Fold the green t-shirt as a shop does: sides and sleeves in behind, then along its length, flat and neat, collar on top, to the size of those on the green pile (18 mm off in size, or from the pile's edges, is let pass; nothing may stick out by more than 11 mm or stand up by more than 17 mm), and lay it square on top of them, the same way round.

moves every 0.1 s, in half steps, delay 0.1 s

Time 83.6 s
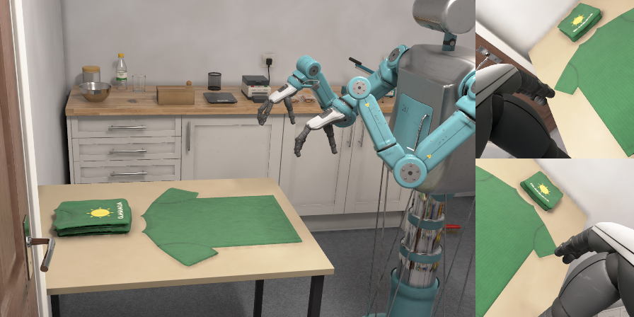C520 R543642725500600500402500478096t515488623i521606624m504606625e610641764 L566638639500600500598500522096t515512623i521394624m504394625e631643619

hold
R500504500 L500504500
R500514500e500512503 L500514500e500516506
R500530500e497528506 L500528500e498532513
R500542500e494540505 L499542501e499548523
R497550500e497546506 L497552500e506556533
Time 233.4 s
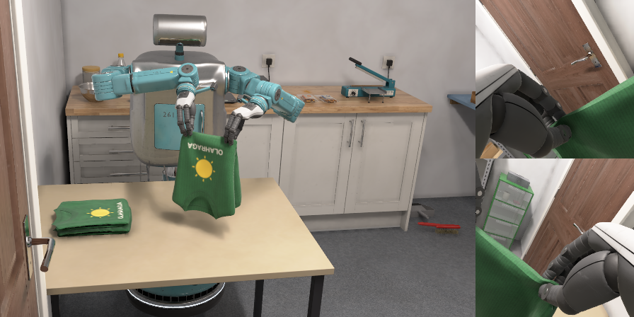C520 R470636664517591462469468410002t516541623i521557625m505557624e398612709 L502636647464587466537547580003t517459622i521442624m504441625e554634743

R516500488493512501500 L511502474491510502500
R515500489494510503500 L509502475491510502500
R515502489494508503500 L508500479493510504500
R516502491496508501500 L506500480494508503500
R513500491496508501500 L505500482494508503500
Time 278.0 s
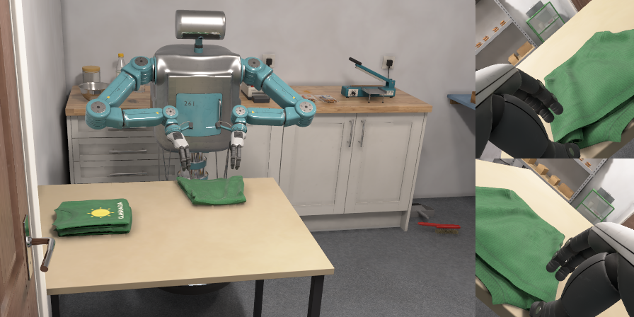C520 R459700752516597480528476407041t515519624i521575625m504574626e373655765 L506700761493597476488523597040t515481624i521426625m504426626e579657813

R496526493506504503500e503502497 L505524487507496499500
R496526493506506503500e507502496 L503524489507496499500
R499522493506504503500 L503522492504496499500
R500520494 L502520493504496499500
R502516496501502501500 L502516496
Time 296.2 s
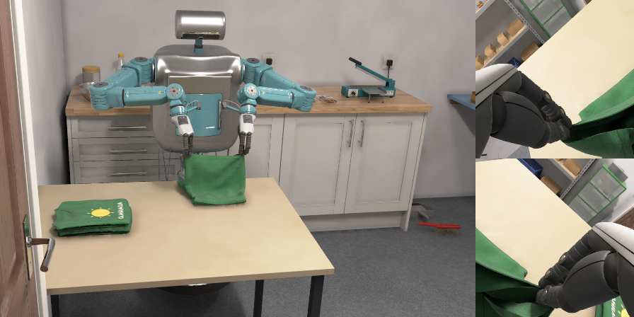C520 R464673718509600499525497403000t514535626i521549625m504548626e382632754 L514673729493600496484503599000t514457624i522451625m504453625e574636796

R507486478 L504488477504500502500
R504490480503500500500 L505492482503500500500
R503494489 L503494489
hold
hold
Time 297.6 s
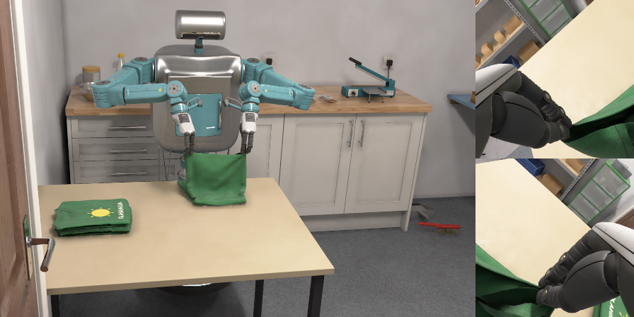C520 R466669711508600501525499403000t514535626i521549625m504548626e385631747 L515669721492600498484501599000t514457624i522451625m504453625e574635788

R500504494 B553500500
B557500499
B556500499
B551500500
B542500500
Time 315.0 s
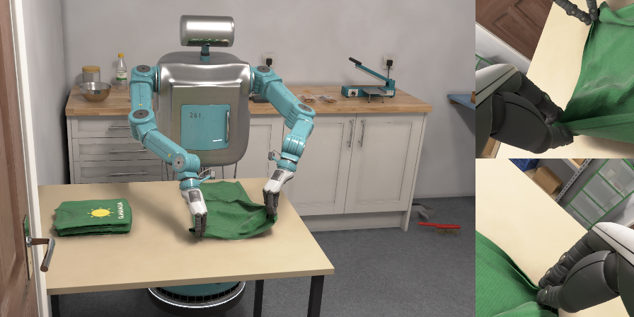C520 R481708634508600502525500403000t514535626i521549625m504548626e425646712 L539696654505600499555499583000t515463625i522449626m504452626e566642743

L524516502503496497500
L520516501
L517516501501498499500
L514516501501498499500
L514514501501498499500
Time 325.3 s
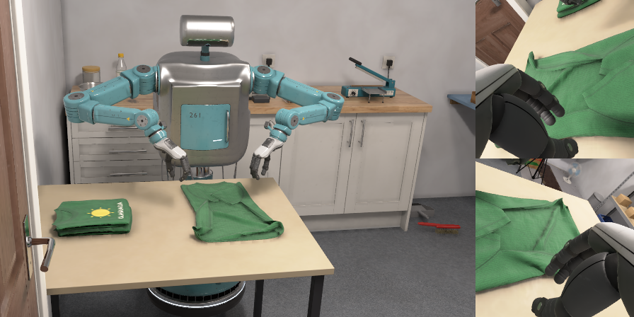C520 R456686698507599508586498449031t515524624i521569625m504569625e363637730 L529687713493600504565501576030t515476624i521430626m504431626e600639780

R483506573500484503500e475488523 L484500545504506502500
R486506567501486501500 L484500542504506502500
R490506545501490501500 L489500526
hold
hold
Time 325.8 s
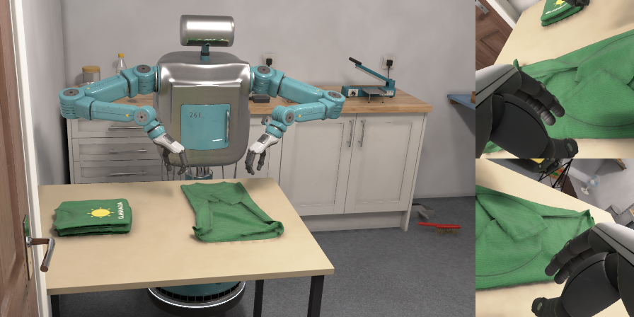C520 R453687714504600508591499459031t515524624i521569625m504569625e358636734 L525687723493599507568500573030t515476624i521430626m504431626e602639783

hold
L500500500
L493502498
L482506495499500499500
L470510495
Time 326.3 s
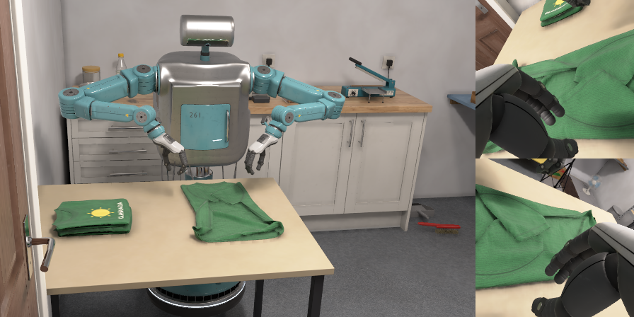C520 R453687713504600509591500459031t515524624i521569625m504569625e358636734 L524687723493599507568500573030t515476624i521430626m504431626e601639781

L463512493497502497500
L462512491
L458514490497500497500
L458518490
L456520491497500497500
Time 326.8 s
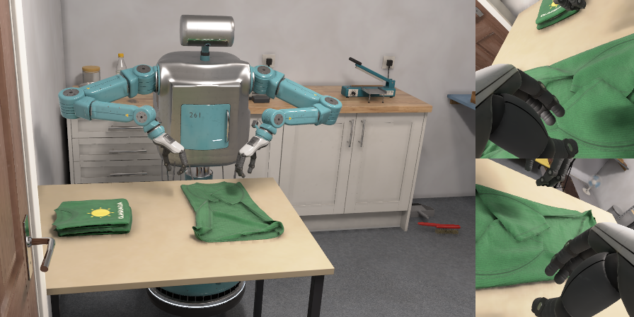C520 R453687713504600509591500459031t515524624i521569625m504569625e358636734 L515691720495600505568500573030t515476624i521430626m504431626e595645773

L458520490497500497500
L457522488496500496500e470518465
L459524489494500497500
L461524490494502497500
L465524492497502497500
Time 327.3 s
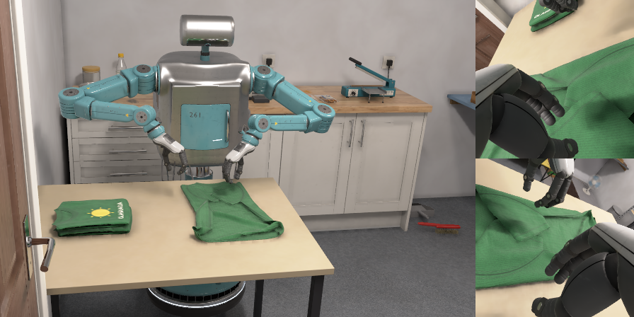C520 R453687713504600509591500459031t515524624i521569625m504569625e358636734 L504696718498600502569500573030t515476624i521430626m504431626e587650764

L471526492497500497500
L473528492497500497500
L476528492
L481528491
L485528492
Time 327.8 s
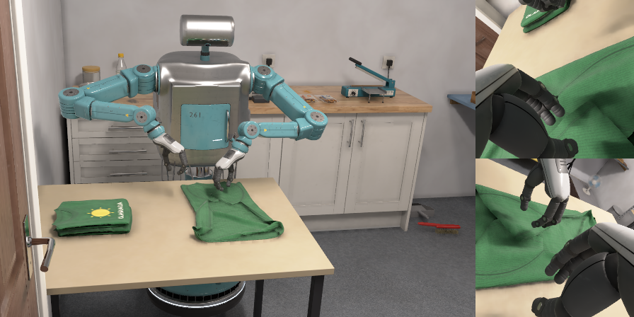C520 R453687713504600509591500459031t515524624i521569625m504569625e358636734 L497703715500600500569500572030t515476624i521430626m504431626e581655760

L490524495
L494520497
L499516499
L500512500
L500510500
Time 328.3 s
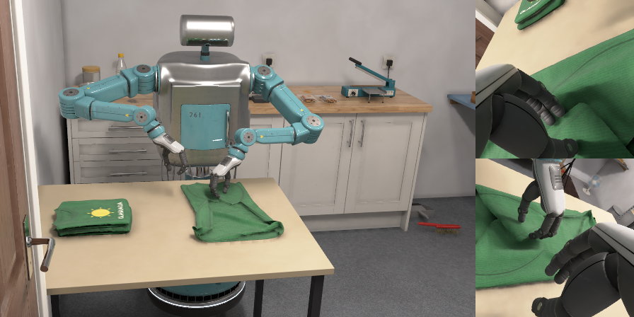C520 R453687713504600509591500459031t515524624i521569625m504569625e358636734 L495709714500600500569500572030t515476624i521430626m504431626e579658761

L500508500
hold
hold
hold
L500500500496500504500t500495500i500506500m500506500
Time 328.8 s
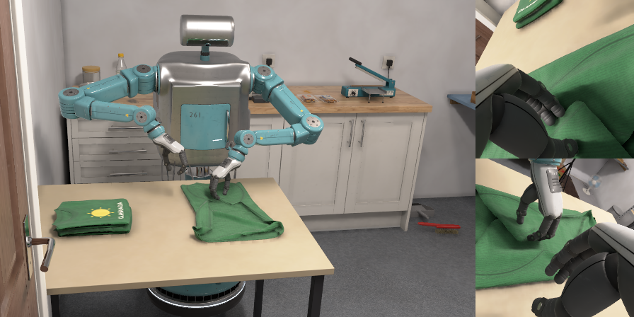C520 R453687713504600509591500459031t515524624i521569625m504569625e358636734 L495710714500600500569500572030t515476624i521430626m504431626e579659761

L499500499491500508500
L497500497493500507500i500506500m500506500
Lt500495500i500506500m500506500
L497500497i500506500m500506500
Lt500496500i500507500m500506500
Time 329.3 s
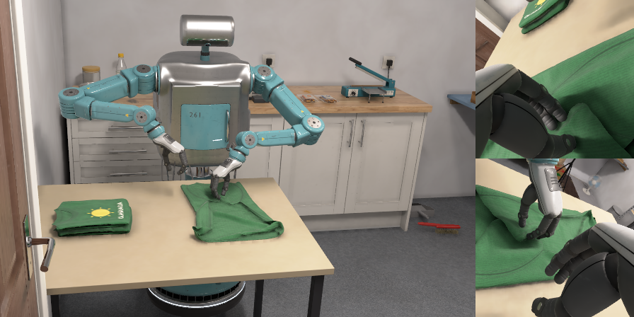C520 R453687713504600509591500459031t515524624i521569625m504569625e358636734 L494710714496600496569506572014t516469625i521440626m504440626e580660763

L499500499t499495500i500507500m500506500
L497500497t499495500i500507500m500506500
Lt500495500i500508499m500506499
L497500497t500494500i500508498m500506499
Lt500494499m500506499
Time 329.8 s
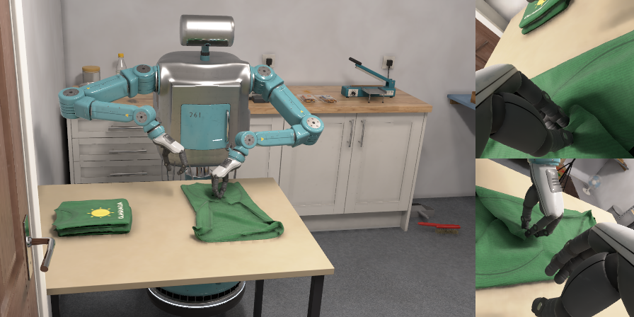C520 R453687713504600509591500459031t515524624i521569625m504569625e358636734 L493710713496600496569506572000t515464625i522449626m504449625e579660762

L499500499t500492499m500505500
L499502499t500493498m500501499
Lt501489496i499508497m500502498
Lt501487496i498509497m500503498
L500500500
hold
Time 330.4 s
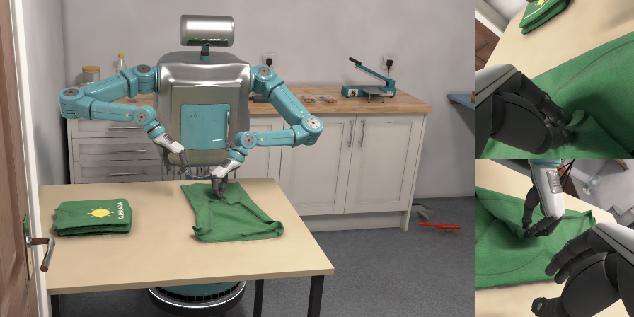C520 R453687713504600509591500459031t515524624i521569625m504569625e358636734 L493710713496600496569506572000t515464625i521450626m504452625e579660762

hold
hold
L500494500
L503488500
L504484502
R503500500 L504482502
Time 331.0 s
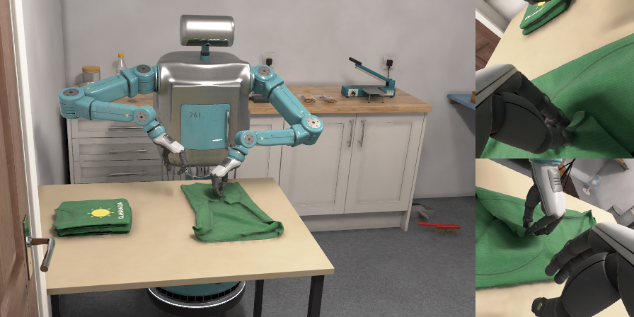C520 R453687713504600509591500459031t515524624i521569625m504569625e358636734 L494708713496600496569506572000t515464625i521450626m504452625e579659762

L507478502
R503500500 L510476502e513482496
R503502500 L511474503e514480498
R504502502 L513472505
R504500502 L515468505
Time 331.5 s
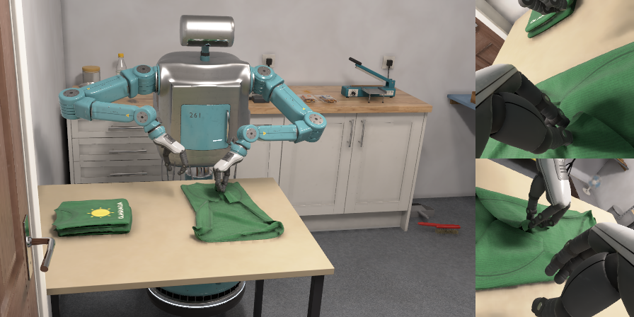C520 R454687713504600509591500459031t515524624i521569625m504569625e359636734 L496702714496600496569506572000t515464625i521450626m504452625e582655762

R506500503 L521466505
R507502502 L528462507
R510502502 L531462510
R511504503500496500500 L534462510
R514504503497494500500 L536466510
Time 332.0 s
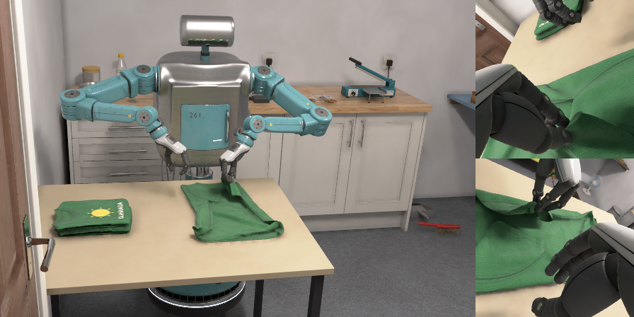C520 R456688714504600509591500459031t515524624i521569625m504569625e360637732 L502693715496600496569506572000t515464625i521450626m504452625e589649765

R520506506497492500500 L539472510503500497500
R525510509496490498500 L541476509504500496500
R531512510496490498500 L541480509506500495500
R535514511496490498500 L542482510507500493500
R538516511497490500500 L542484510507500493500
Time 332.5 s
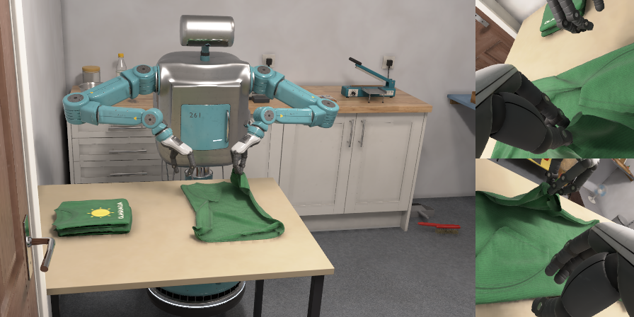C520 R462690716504600506594498467031t515524624i521569625m504569625e366641728 L513686718499600499569502572000t515464625i521450626m504452625e595642770

R539516513497492500500 L544488509506500495500
R539516513496492498500 L544494509506500495500
R538516511496492498500 L541498509
R538516511496492498500 L538502509
R538518511496492498500 L538506509501500499500e519482532
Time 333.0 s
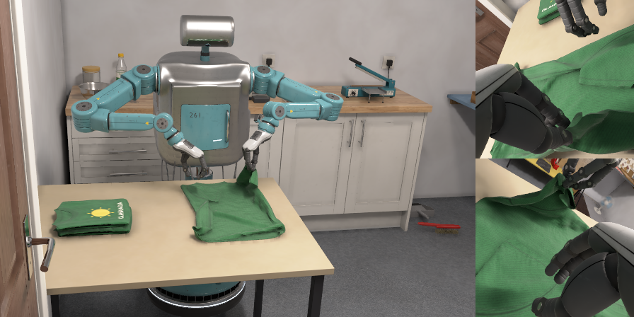C520 R472694718505600503597496474031t515524624i521569625m504569625e375646723 L524684720503600503569496572000t515464625i521450626m504452625e600638778

R541520511497492500500 L538508509e516486532
R541520511497494500500 L537510507
R539518510497494497500 L532514508
R538518511497494497500e534512490 L530516505
R536518510497494500500e534512490 L527516505
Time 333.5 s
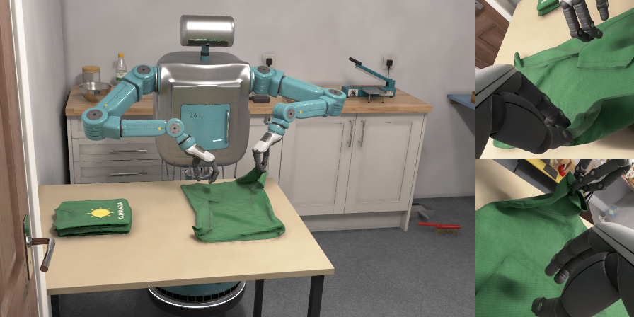C520 R482699721505600501598495481031t515524624i521569625m504569625e384651720 L533687722504600504569495572000t515464625i521450626m504452625e603636786

R534516507497494500500e533514491 L527516505
R529516508499496499500e528516495 L524516505
R525512507499496499500 L520514504
R515508505 L511508503
R507502502
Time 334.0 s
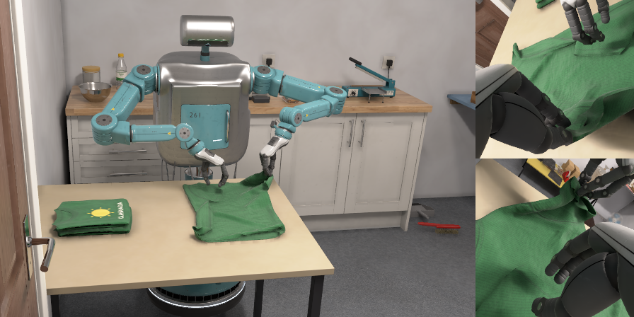C520 R490703723506600499599494485031t515524624i521569625m504569625e391654718 L539691723504600504569495572000t515464625i521450626m504452625e604636790

hold
hold
hold
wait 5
R503506500
R507510499
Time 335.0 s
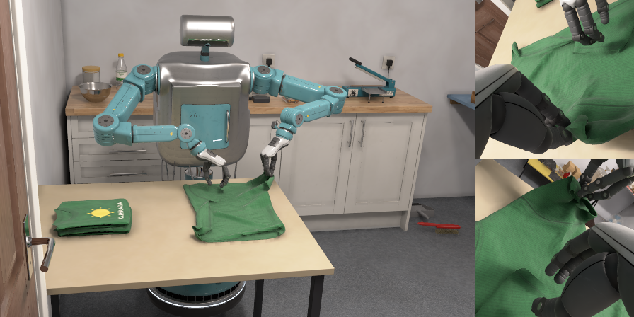C520 R490703723506600499599494485031t515524624i521569625m504569625e392654718 L539691724504600504569495572000t514464625i521450626m504452625e605636790

R511514500
R511516500
R510516502
R508516500
R506516500
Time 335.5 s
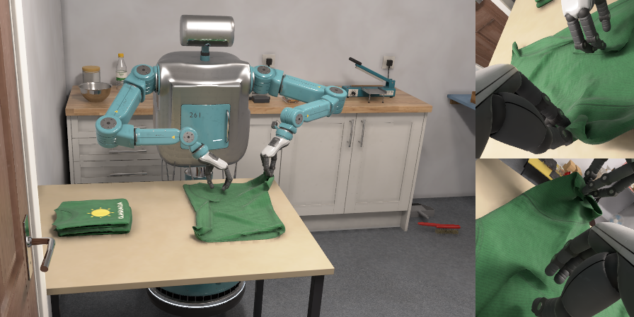C520 R493707723506600499599494485031t515524624i521569625m504569625e394657719 L539691724504600504569495572000t514464625i521450626m504452625e605636790

R501514499
R500512500
R500510500
R500508500
R500506500
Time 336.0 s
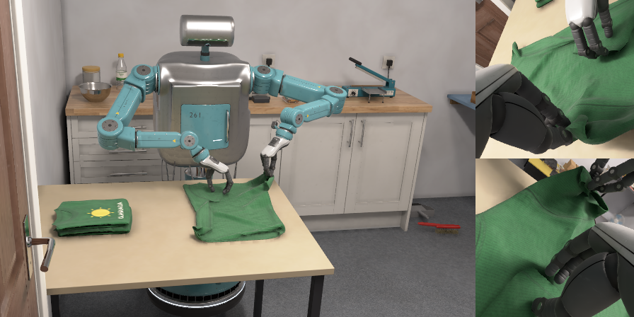C520 R493710723506600499599494485031t515524624i521569625m504569625e395658719 L539691724504600504569495572000t515464625i521450626m504452625e605636790

hold
hold
hold
Rt500505500i500496500m500495500
R503500500
Ri500496500m500495500
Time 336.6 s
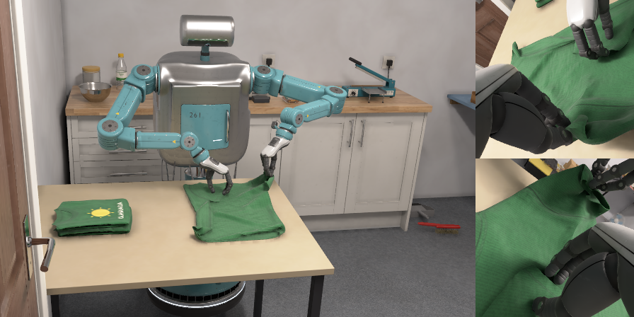C520 R494711723506600499599494485024t515527624i521566625m504566626e395659719 L539691724504600504569495572000t514464625i521450626m504452625e605636790

R504500499t500504500i500496500m500494500
R504500499i500496500m500495500
Rt500503500i500496500m500494499
R503500500t500504500i500496500m500494499
R503500500t500504500i500496500m500495500
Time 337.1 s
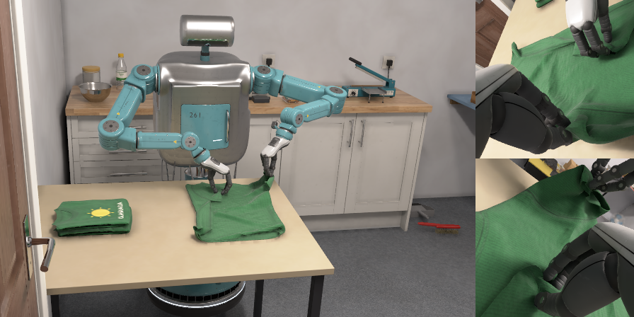C520 R494710723506600499599494485013t515531624i521560625m504558625e396659719 L539691724504600504569495572000t514464625i521450626m504452625e605636790

R504500499t500504500i500496500m500496500
Rt500504500i500496500m500496500
R504500499t500505500i500495500m500495500
Rt500505500i500495500m500495500
Rt500506500i500495500m500495500
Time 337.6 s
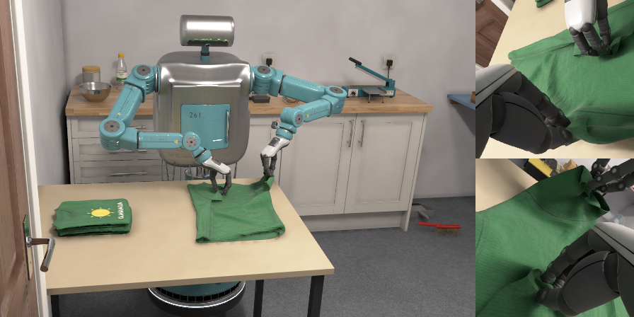C520 R495710723506600499599494485002t515536625i521554626m504551626e397659719 L539691724504600504569495572000t514464625i521450626m504452625e605636790

Rt500506500i500494500m500495500
Rt500508500i500494499
Rt500507499i500496499m500497499
Rt500512497i500493498m501496498
Rt500514495i499491497m501495497
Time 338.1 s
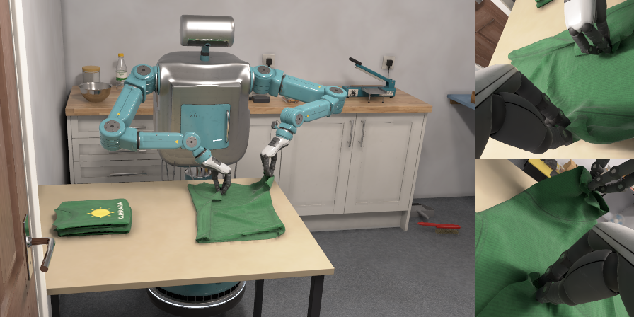C520 R495710723506600499599494485000t516538626i522552626m504549627e397659719 L539691724504600504569495572000t514464625i521450626m504452625e605636790

Rt500514495
hold
hold
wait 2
R500494500
R503486500
